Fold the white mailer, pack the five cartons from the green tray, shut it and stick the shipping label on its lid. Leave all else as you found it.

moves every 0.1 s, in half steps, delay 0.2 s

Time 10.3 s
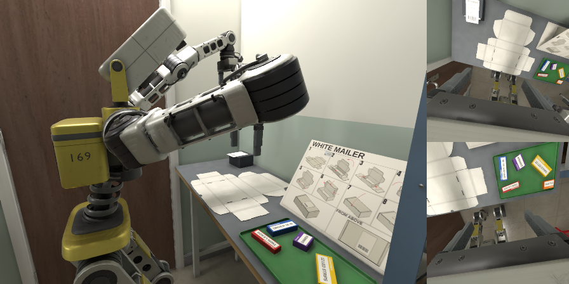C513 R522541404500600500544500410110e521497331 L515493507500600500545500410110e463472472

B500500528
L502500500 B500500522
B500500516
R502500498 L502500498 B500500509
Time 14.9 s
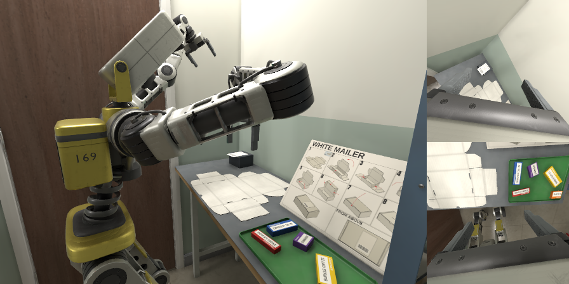C513 R522541416500600500555500416110e530497345 L492454549553572545584460463110e448477492

L530476475520508499500e502508510
L534478470521512503500e497506509
L537480466523518504500e495504509
L539486463521520507500e495504509
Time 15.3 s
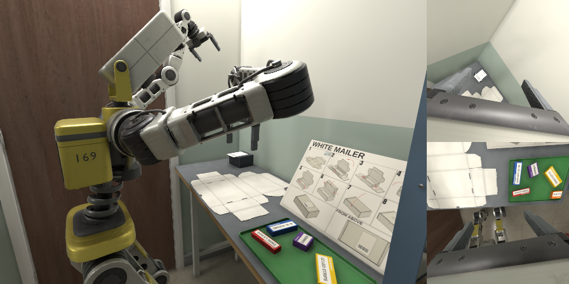C513 R522541416500600500555500416110e530497345 L498448544556564552582466453110e449479494

L542496461520520509500e496504511
L542506461518520511500e496506511
L545520462514522514500e496506511
L545532464513522516500e496506511
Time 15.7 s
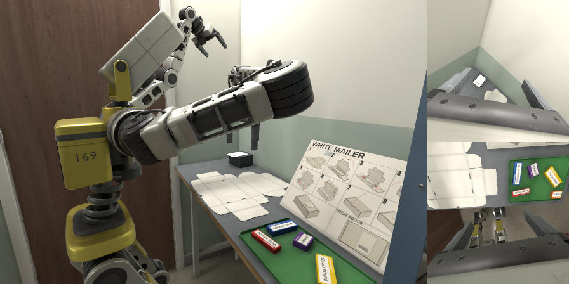C513 R522541416500600500555500416110e530497345 L507446535560559554576480438110e448480496

L543542467509520519500e496506511
L539552467505520521500e496506511
L536560472503518522500e494506513
L533570477502518522500e496508513
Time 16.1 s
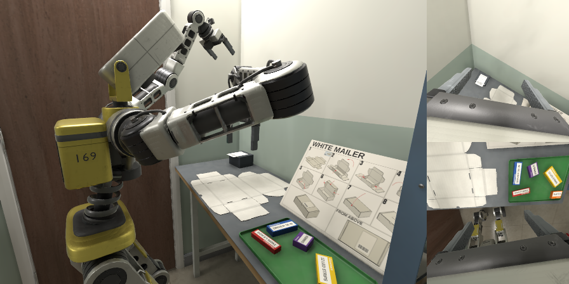C513 R522540416500600500555500416110e530497345 L517454528560563550567496426110e447481498

L527576479498516525500e496508511
L521578482496514525500e495506509
L516580487492512526500e495508509
L511584490490510524500e496506511
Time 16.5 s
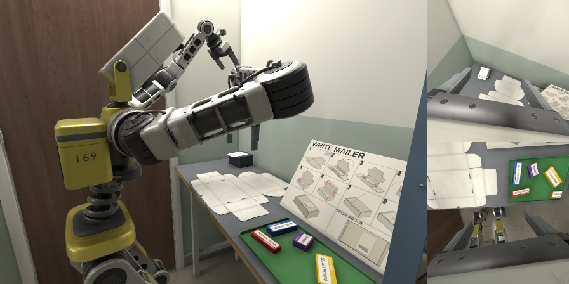C513 R522541416500600500555500416110e530497345 L523470522553573544556508418110e446483501

L505586493490508524500e494506511
L499584496488506524500e494508511
L493580497485506523500e496506511
L489578498485504523500e493508509
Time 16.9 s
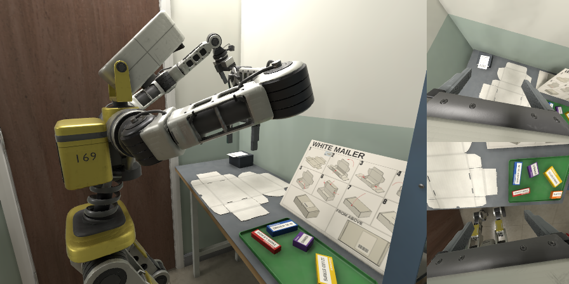C513 R522541416500600500555500416110e530497345 L525489521541584535549512413110e445485503

L486576500485502521500e496508511
L484572501485500519500e496506511
L482566501487498518500e495506507
L482560501486498516500e497506507
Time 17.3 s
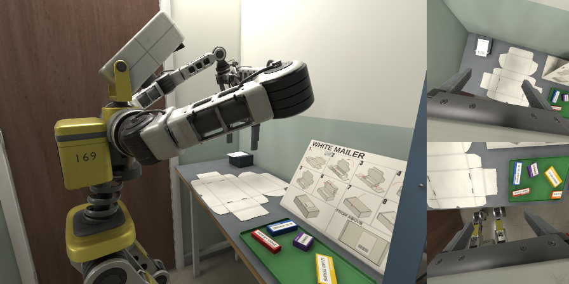C513 R522541416500600500555500416110e530497345 L523506520527593524545510411110e444486506

L480556501486498516500e495506507
L478552502486496514500e495504507
L480546501486496512500e495504507
L482540501488496512500e497504505
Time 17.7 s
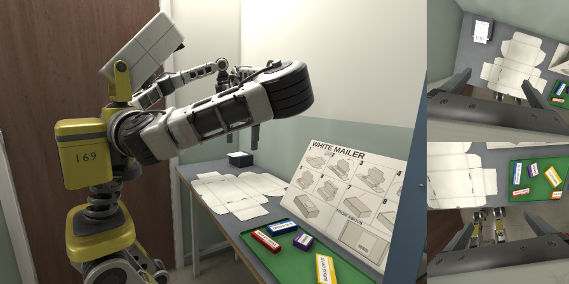C513 R522541416500600500555500416110e530497345 L519520521514598515545507411110e443488508

L482536501489496510500e497504507
L484532503491496509500e497504505
L484528503491496508500e499504504
L488522500493496505500e497504505
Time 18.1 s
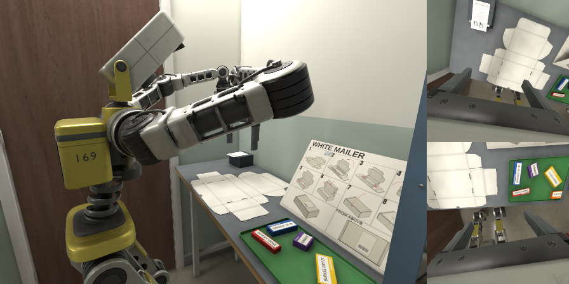C513 R522541416500600500555500416110e530497345 L514528521506600506548503412110e441489509

L490516500495496505500e498502502
L492512501497498505500
L496508501496500503500
L496506501
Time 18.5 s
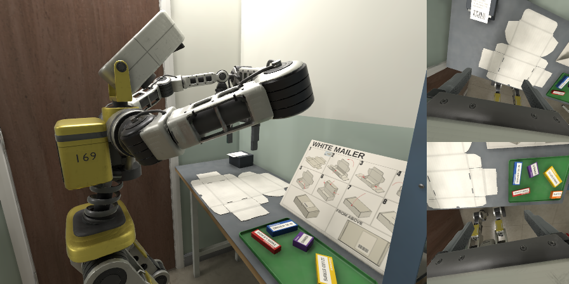C513 R522541416500600500555500416110e530497345 L512533521501600501550500414110e441489510

L498502500
hold
hold
R519536519500504500500 L499548508500502500500
R539572538500506500495 L497598517500504500484e490534526
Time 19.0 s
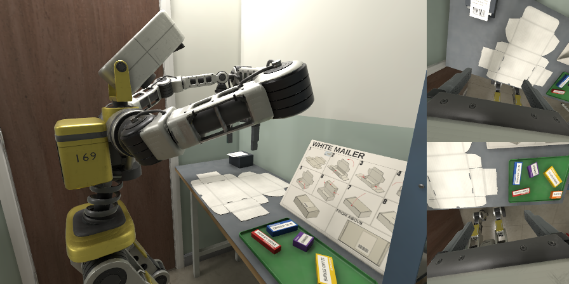C513 R522541416500600500555500416110e530497345 L511534521500600500550500413110e441490510

R548586547500506500500 L498618525500506500500e492540526
R548582545500508500469 L497612521500506500469e498544523
R545582541500508500500 L497612519500506500500e501548518
R545584543502508498474 L497614521500506500467
